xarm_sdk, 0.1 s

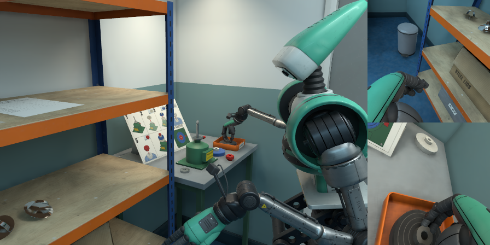R 376 -723 41, 0 0 -100, 75 -67 -1, 23, tips 15 27 124, 24 66 125, 6 64 125, -10 42 59, -21 41 53. L 415 303 76, 53 -47 -71, -53 -83 16, 96, tips 15 12 123, 21 -106 124, 4 -106 125, -13 -107 122, -28 -104 102. Base. Camera 246 1010 569, 22 -95 -24, -97 -23 0
right.set_servo_cartesian([376.4, -723.0, 40.9, -179.7, 0.0, 48.3])
right.set_gripper_position(203)
right.move_thumb(15.1, 27.3, 124.3)
right.move_index(23.8, 66.2, 125.4)
right.move_middle(6.0, 64.4, 125.1)
right.move_ring(-9.9, 42.0, 58.7)
right.move_little(-21.5, 40.8, 53.4)
left.set_servo_cartesian([415.1, 303.4, 75.9, 167.2, -43.6, -23.9])
left.set_gripper_position(850)
left.move_thumb(15.0, 12.0, 123.1)
left.move_index(21.1, -105.7, 124.2)
left.move_middle(4.0, -106.2, 125.3)
left.move_ring(-12.6, -106.9, 121.5)
left.move_little(-28.2, -104.4, 102.2)
base.move(0.0, 0.0, 0.0)

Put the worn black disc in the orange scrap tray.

right.set_servo_cartesian([376.6, -721.8, 38.6, -179.8, -0.1, 48.3])
right.set_gripper_position(213)
right.move_thumb(15.2, 26.4, 124.3)
right.move_index(23.7, 67.8, 125.4)
right.move_middle(6.0, 65.9, 125.0)
right.move_ring(-9.9, 42.0, 59.4)
right.move_little(-20.8, 40.8, 53.9)
left.set_servo_cartesian([415.1, 303.6, 75.9, 167.2, -43.6, -23.9])
base.move(-0.1, -0.1, 0.0)
